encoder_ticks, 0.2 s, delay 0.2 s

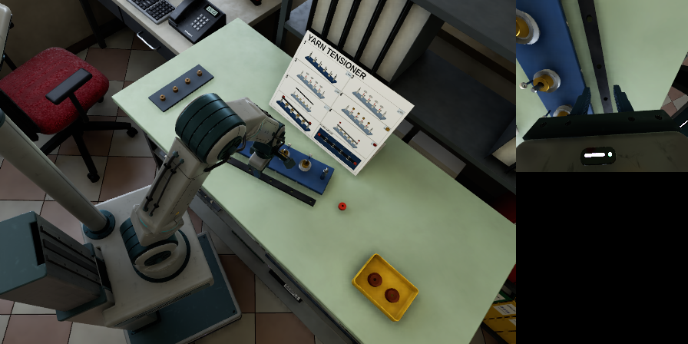R joints -3 24 19 124 -13 34 -90, 441 132 51, -1 0 -100, -86 -52 0, 43. Torso joints 511. Base. Camera 145 -299 1040, 25 38 -89, 90 -42 7
2013,2320,2261,3461,1898,2436,1025,43,511,0,0,2048

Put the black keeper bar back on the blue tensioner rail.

2017,2339,2266,3472,1872,2408,984,43,511,0,0,2048
